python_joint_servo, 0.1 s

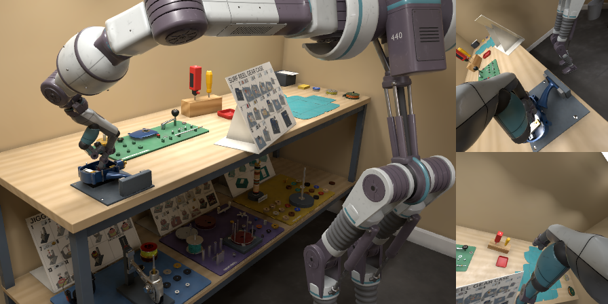R joints 120 21 -63 112 70 -114 81, 597 68 567, 0 0 -100, 100 0 0, 119, tips 21 -14 152, 30 130 154, 6 130 155. L joints 94 106 -105 82 -51 68 67, 285 805 75, -5 15 -99, -29 94 16, 0, tips 29 -54 100, 25 -62 154, 8 -54 93. Torso joints 499. Base. Camera -923 989 584, 83 -42 -37, -44 -90 3
right.servo_j([2.086, 0.364, -1.096, 1.956, 1.225, -1.984, 1.411])
right.gripper.move(0.119)
right.move_thumb(0.021, -0.014, 0.152)
right.move_index(0.030, 0.130, 0.154)
right.move_middle(0.006, 0.130, 0.155)
left.servo_j([1.641, 1.853, -1.833, 1.439, -0.887, 1.194, 1.173])
left.gripper.move(0.000)
left.move_thumb(0.029, -0.054, 0.100)
left.move_index(0.025, -0.062, 0.154)
left.move_middle(0.008, -0.054, 0.093)
torso.move(0.499)
base.move(0.000, 0.000, 0.000)

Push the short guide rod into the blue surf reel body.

left.servo_j([1.623, 1.869, -1.808, 1.486, -0.936, 1.154, 1.240])
left.move_thumb(0.029, -0.054, 0.099)
left.move_index(0.024, -0.070, 0.155)
